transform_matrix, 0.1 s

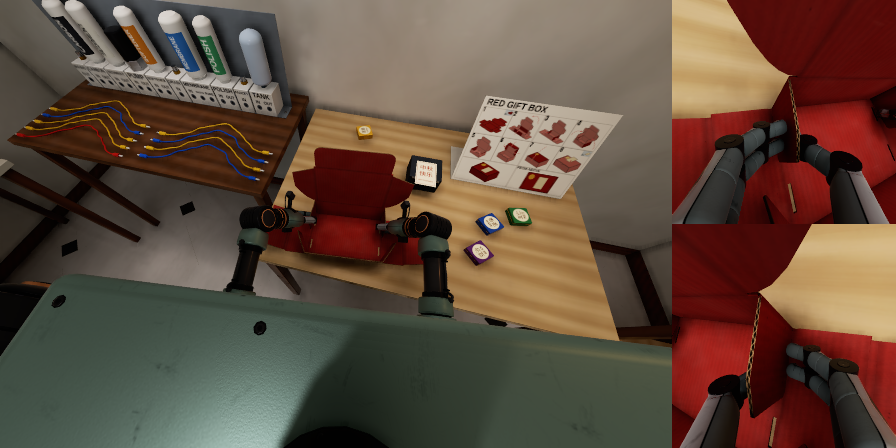R 490 -116 24, 37 40 -84, 21 -92 -34, 2, tips 0 -9 146, 12 10 147, -12 10 144. L 485 143 52, 50 -41 -76, -27 -91 31, 0, tips 0 11 146, 12 -4 145, -12 -6 147. Base. Camera 114 8 739, 46 5 -89, 12 -99 0
right matrix: 0.904 0.207 0.373 0.490 0.046 -0.917 0.395 -0.116 0.424 -0.340 -0.839 0.024; gripper: 0.002; thumb: 0.000 -0.009 0.146; index: 0.012 0.010 0.147; middle: -0.012 0.010 0.144
left matrix: 0.823 -0.271 0.499 0.485 -0.052 -0.911 -0.409 0.143 0.566 0.311 -0.764 0.052; gripper: 0.000; thumb: 0.000 0.011 0.146; index: 0.012 -0.004 0.145; middle: -0.012 -0.006 0.147
base: 0.000 0.000 0.000

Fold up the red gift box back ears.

right matrix: 0.906 0.207 0.369 0.489 0.048 -0.916 0.398 -0.115 0.421 -0.342 -0.840 0.019; gripper: 0.000; thumb: 0.000 -0.004 0.144; index: 0.012 0.004 0.145; middle: -0.012 0.012 0.146
left matrix: 0.826 -0.275 0.492 0.485 -0.056 -0.909 -0.414 0.142 0.561 0.314 -0.766 0.050; thumb: 0.000 -0.006 0.137; index: 0.012 0.006 0.141; middle: -0.012 0.004 0.142
base: 0.000 0.000 0.001
